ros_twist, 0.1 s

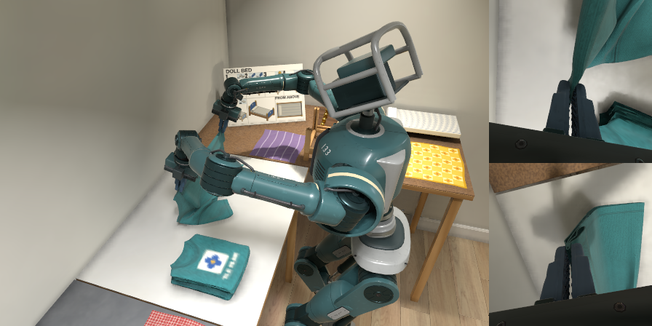R 590 -313 958, 28 0 -96, -96 1 -28, 5. L 591 89 957, 27 -1 -96, -96 0 -27, 5. Base. Camera 67 902 1732, 27 -76 -59, -95 -31 -3

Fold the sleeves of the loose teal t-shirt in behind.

right_twist: {linear: {x: 0.015, y: -0.002, z: 0.000}, angular: {x: 0.02, y: -0.06, z: 0.00}}
right_gripper: {position: 0.007}
left_twist: {linear: {x: 0.018, y: 0.002, z: 0.000}, angular: {x: -0.02, y: -0.04, z: 0.00}}
left_gripper: {position: 0.007}
cmd_vel: {linear: {x: 0.000, y: 0.000}, angular: {z: 0.00}}
